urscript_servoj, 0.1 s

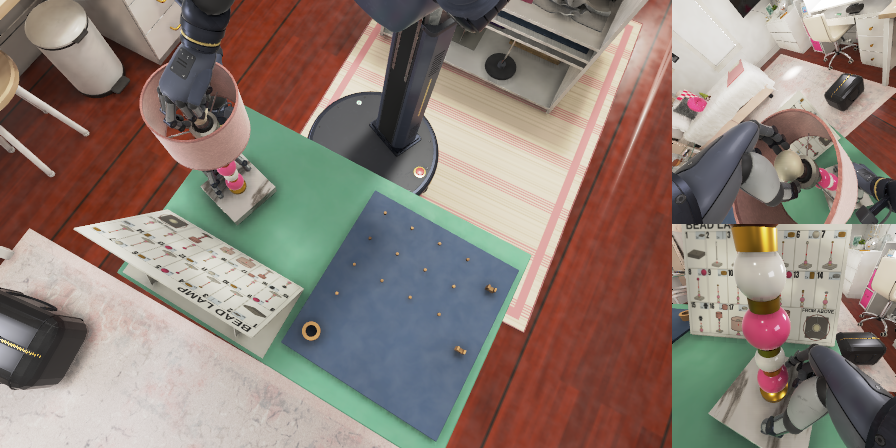R joints 55 22 -96 74 39 -16 77, 549 41 43, -14 57 -81, 97 23 0, 58, tips 16 -2 124, 15 97 126, 6 43 75, -10 41 66, -22 39 59. L joints 142 6 -139 104 97 -50 101, 548 57 403, 1 0 -100, -96 -28 0, 47, tips 15 -16 125, 24 -77 125, 6 -78 125, -10 -40 66, -21 -39 59. Torso joints 742. Base. Camera 602 554 1081, -18 -24 -95, -80 60 0
servoj([0.9577, 0.3924, -1.6689, 1.2845, 0.6847, -0.2808, 1.3467]) # right
rq_move(102) # right
set_thumb([0.016, -0.002, 0.124]) # right
set_index([0.015, 0.097, 0.126]) # right
set_middle([0.006, 0.043, 0.075]) # right
set_ring([-0.010, 0.041, 0.066]) # right
set_little([-0.022, 0.039, 0.059]) # right
servoj([2.4771, 0.1055, -2.4330, 1.8184, 1.6977, -0.8783, 1.7596]) # left
rq_move(130) # left
set_thumb([0.015, -0.016, 0.125]) # left
set_index([0.024, -0.077, 0.125]) # left
set_middle([0.006, -0.078, 0.125]) # left
set_ring([-0.010, -0.040, 0.066]) # left
set_little([-0.021, -0.039, 0.059]) # left
set_torso([0.742])
set_base([0.000, 0.000, 0.0000])

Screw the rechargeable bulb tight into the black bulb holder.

servoj([0.9373, 0.3821, -1.6657, 1.2552, 0.6651, -0.2706, 1.3423]) # right
rq_move(111) # right
set_thumb([0.005, 0.002, 0.124]) # right
set_index([0.014, 0.097, 0.126]) # right
set_little([-0.021, 0.039, 0.059]) # right
servoj([2.3080, 0.0654, -2.2607, 1.6281, 1.7574, -1.3436, 2.1013]) # left
set_thumb([0.015, -0.015, 0.125]) # left
set_index([0.023, -0.078, 0.125]) # left
set_middle([0.007, -0.078, 0.125]) # left
set_torso([0.741])
set_base([0.000, 0.000, 0.0001])
